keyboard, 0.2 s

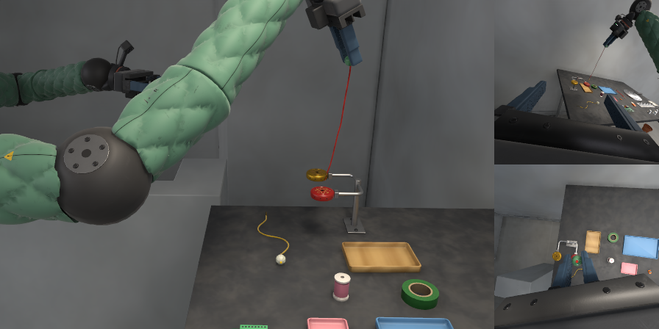R 188 136 856, 41 90 14, 31 1 -95, 19. L -203 261 1165, 93 7 -35, -35 -10 -93, 110. Camera 1358, 0 38 93, 100 0 0

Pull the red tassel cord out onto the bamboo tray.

R> d18 f4 s22 j1 x19
